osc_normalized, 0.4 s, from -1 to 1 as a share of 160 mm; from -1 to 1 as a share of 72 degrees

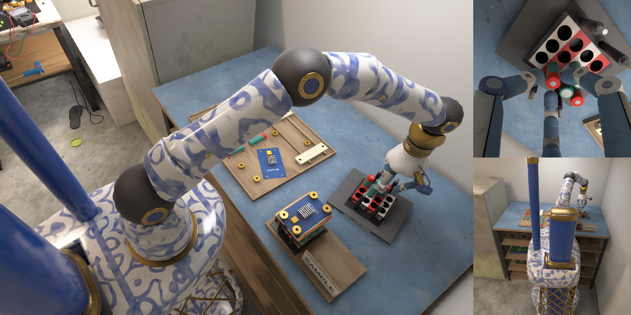R 605 -236 939, 0 -2 -100, -40 92 -2, 24, tips 0 -20 147, 17 10 147, -18 9 146. Base. Camera 16 -317 1597, 38 48 -79, 79 -61 2

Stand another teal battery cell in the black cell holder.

[-0.070, 0.334, 0.196, 0.008, -0.001, -0.035, 0.57, 0.000, 0.000, 0.000, 0.000, 0.000, 0.000, 0.010, -0.015, 0.000, 0.000, 0.000, 0.000]
